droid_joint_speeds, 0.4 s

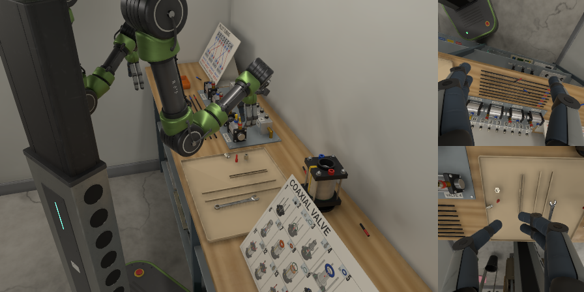R joints 9 3 112 38 -98 121, 495 -216 1089, 0 1 -100, -48 -88 -1, 28, tips 0 -24 145, 12 20 146, -12 23 147. L joints 7 -6 130 -34 -99 -135, 414 320 1136, 0 0 -100, 42 91 0, 126, tips 0 75 145, 12 -74 147, -12 -74 147. Torso joints 830. Base. Camera -518 -900 1780, 65 52 -55, 63 -78 1

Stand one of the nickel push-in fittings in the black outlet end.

[-0.06, 0.04, -0.18, 0.09, -0.10, -0.39, 0.74, 0.000, 0.000, 0.000, 0.000, 0.000, 0.000, 0.000, 0.013, -0.001, 0.00, 0.00, 0.00, 0.00, 0.00, 0.00, 0.00, 0.000, 0.000, 0.000, 0.000, 0.000, 0.000, 0.000, 0.000, 0.000, 0.000, 0.000, 0.000, 0.000]
